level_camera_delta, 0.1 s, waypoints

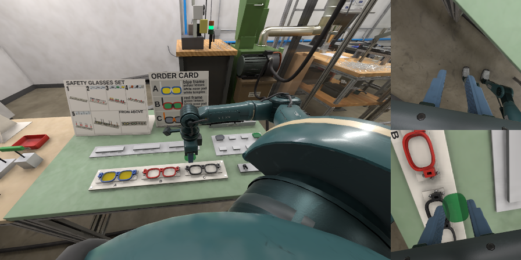R -22 459 343, -2 100 -1, -12 0 99, 37. L -525 393 43, 0 100 1, 82 0 57, 32. Base. Head -40 42. Camera 524, 0 67 74, 100 0 0

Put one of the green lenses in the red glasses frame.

R470500487500494501492 L501500500500500500500 B500500500
